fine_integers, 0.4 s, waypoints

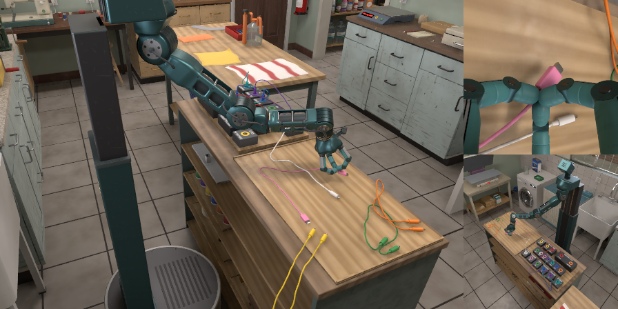R 628 -289 930, 30 -33 -89, -33 -91 23, 2, tips 0 -11 135, 6 3 134, -9 5 136. Base. Camera -170 -1155 1717, 34 77 -54, 92 -39 1
62765,-28851,92997,27691,-4187,5169,193,0,-1110,13538,567,327,13382,-878,507,13561,0,0,0

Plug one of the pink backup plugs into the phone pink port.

63614,-27124,97131,26752,340,4887,0,0,-198,12944,-352,-183,12674,321,-192,12568,2,0,11
